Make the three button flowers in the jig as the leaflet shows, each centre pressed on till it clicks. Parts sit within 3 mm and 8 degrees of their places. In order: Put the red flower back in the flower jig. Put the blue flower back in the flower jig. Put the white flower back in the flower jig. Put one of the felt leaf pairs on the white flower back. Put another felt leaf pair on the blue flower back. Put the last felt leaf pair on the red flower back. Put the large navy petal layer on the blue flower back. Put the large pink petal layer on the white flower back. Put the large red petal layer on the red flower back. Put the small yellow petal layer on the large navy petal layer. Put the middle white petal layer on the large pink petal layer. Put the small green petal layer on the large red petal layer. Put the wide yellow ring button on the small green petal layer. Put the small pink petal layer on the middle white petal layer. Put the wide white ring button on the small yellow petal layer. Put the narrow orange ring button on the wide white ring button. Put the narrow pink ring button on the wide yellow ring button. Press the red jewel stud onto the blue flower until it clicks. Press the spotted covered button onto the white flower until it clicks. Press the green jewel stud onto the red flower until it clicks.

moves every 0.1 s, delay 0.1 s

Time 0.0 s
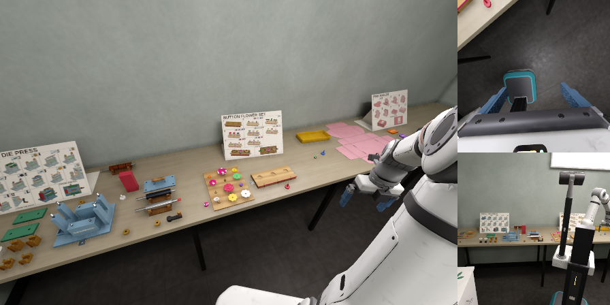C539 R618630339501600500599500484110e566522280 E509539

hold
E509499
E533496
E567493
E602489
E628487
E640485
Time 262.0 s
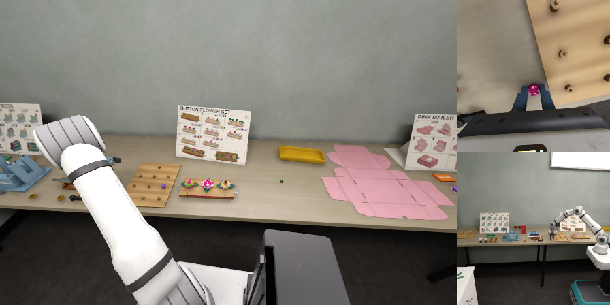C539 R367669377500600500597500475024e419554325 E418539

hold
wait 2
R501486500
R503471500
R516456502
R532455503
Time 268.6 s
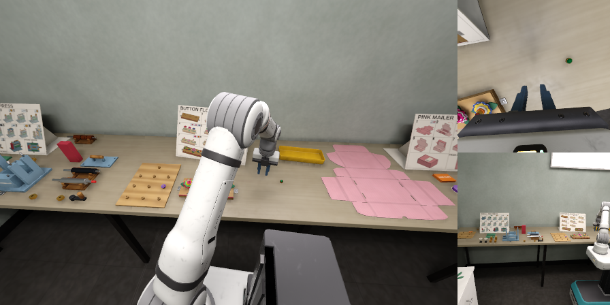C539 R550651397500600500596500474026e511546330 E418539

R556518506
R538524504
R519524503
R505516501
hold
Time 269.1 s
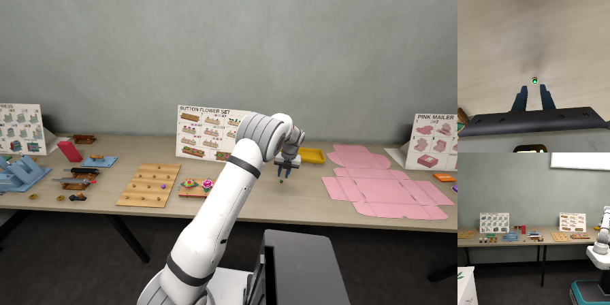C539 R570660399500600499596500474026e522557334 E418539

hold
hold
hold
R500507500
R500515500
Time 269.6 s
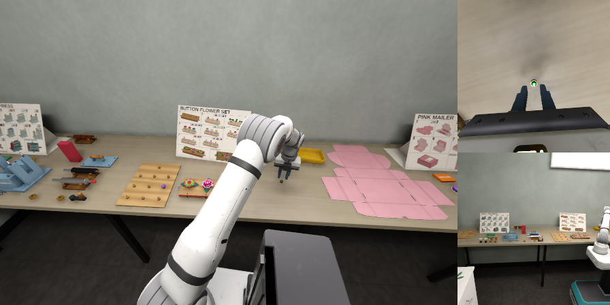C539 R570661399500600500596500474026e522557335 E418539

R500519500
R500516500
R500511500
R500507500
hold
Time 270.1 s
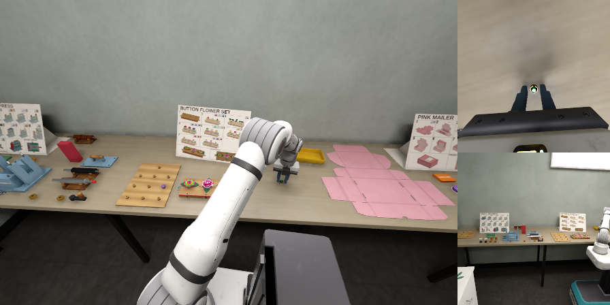C539 R570669399500600500596500474026e523561336 E418539

hold
hold
R500500500500500500474
hold
hold
hold
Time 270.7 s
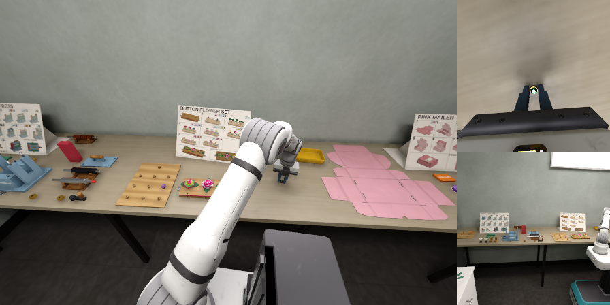C539 R570669399500600500596500474015e523561336 E418539

hold
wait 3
R499486500
R497472500
R487458499501502500500
R473456498500503500500
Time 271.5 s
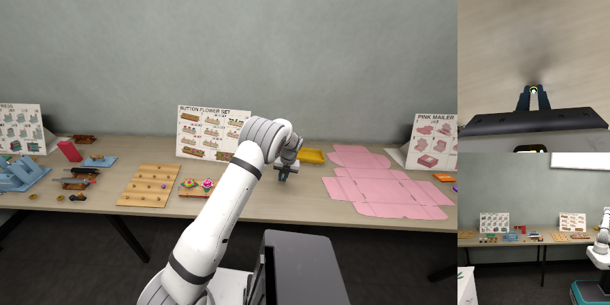C539 R570662399500600500596500473014e521555334 E418539

R455466497500503500500
R442482495499503501500
R435494495499503501500
R434497495500503500500
R433499495500503500500
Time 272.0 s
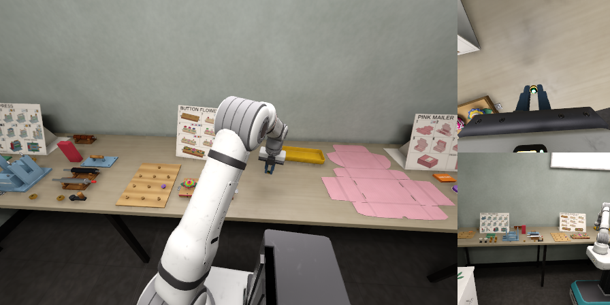C539 R544650397500600500595500468014e504541328 E418539

R434499494500503501500
R434499495500503501500
R434498495500503501500
R434498495500503500500
R434499494500503500500
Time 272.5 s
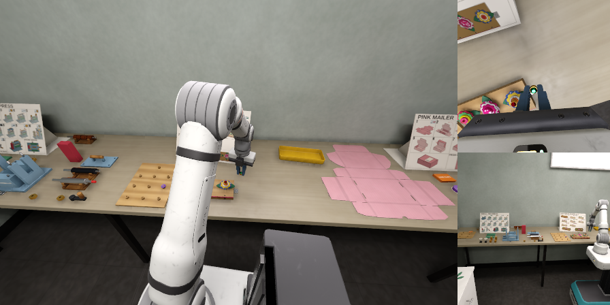C539 R510649395500600500593500463014e488534323 E418539

R434499494500503501500
R434499495500503501500
R434498495499503501500
R434499495499503500500
R436502495500503501500
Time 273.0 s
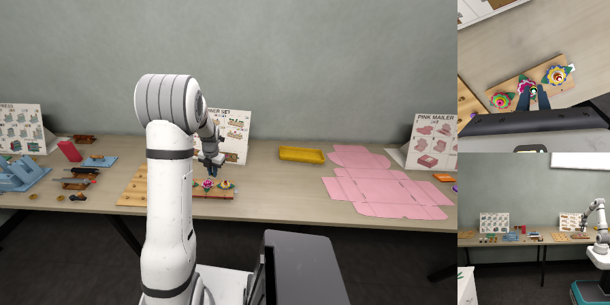C539 R477649391500600500591499458014e474530320 E418539

R441506496500503501500
R457512497500502501500
R475516499500502500500
R490513499
hold
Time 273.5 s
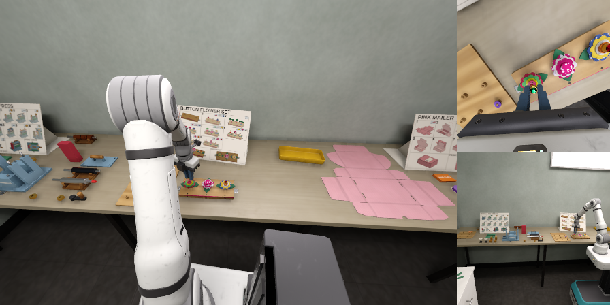C539 R455654390501600500589499454014e465532323 E418539

hold
hold
hold
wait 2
R500502501
R500504501
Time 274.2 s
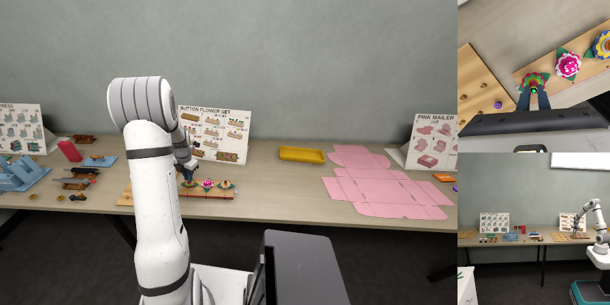C539 R455655390500600500589500454014e465533323 E418539

R500506500
R500506500
R500506500
R500506500
R500506500
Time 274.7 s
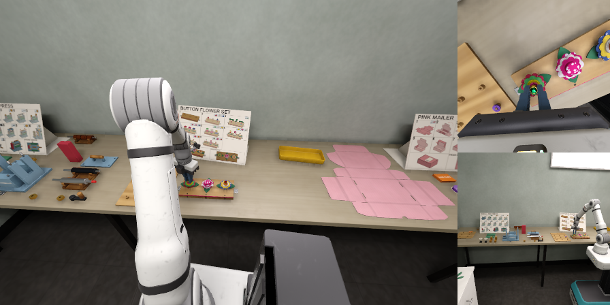C539 R455657390500600500589500454014e465534325 E418539

R500508500
R500510500
R500500501
R500500500
hold
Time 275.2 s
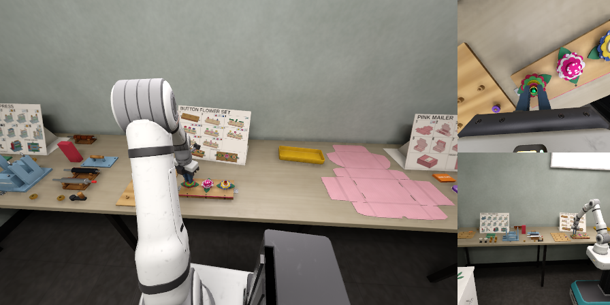C539 R455657390500600500589500454014e465534325 E418539

hold
hold
hold
R500499500500500500510
hold
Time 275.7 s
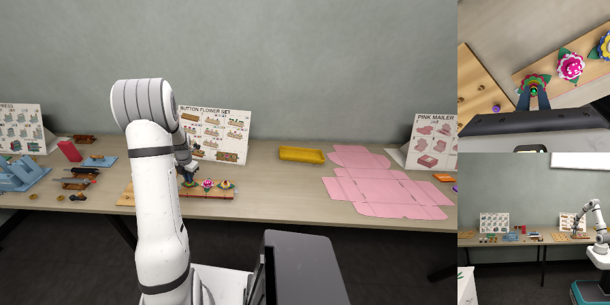C539 R455658390500600500589500454014e465534325 E418539

R500499500
hold
R500499500
hold
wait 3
R500489500
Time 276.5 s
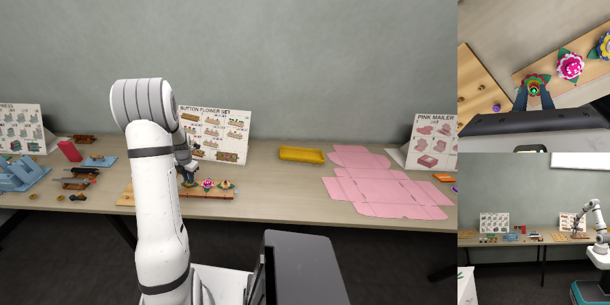C539 R455657390500600500589500454024e465534325 E418539

R501478500500500500536
R507466500
R515460499
R521456499
R523457499
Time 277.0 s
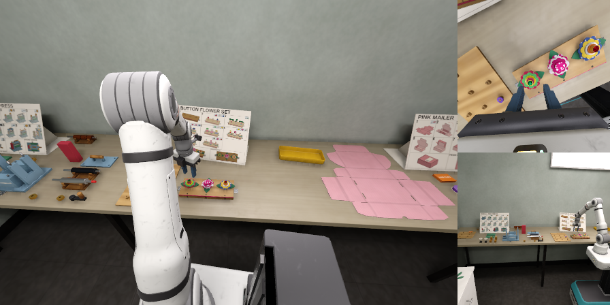C539 R460641390500600500589500454048e468528315 E418539

R519465499
R513476499
R506488500
R502496500
hold
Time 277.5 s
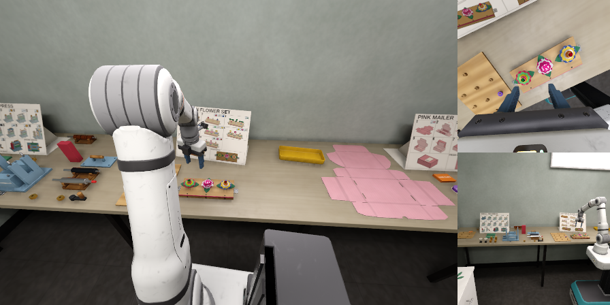C539 R466630389500600500589500454060e471525309 E418539

hold
R500500500
hold
hold
hold
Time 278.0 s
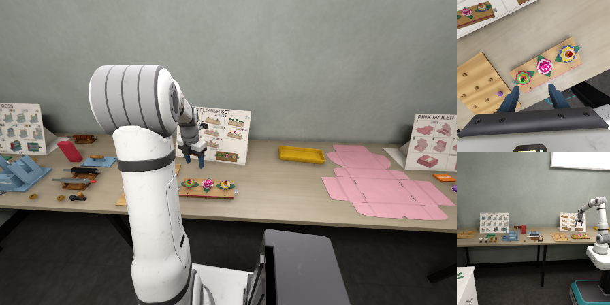C539 R466630389500600500589500454060e471525309 E418539

hold
hold
hold
hold
hold
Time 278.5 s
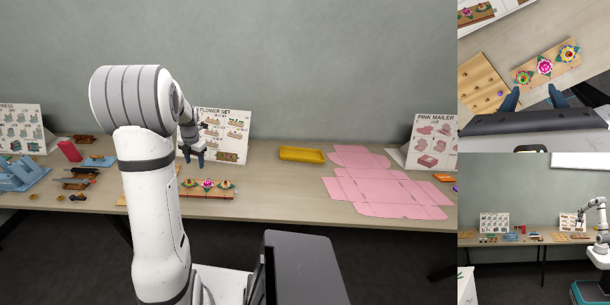C539 R466630389500600500589500454060e471525309 E418539

done
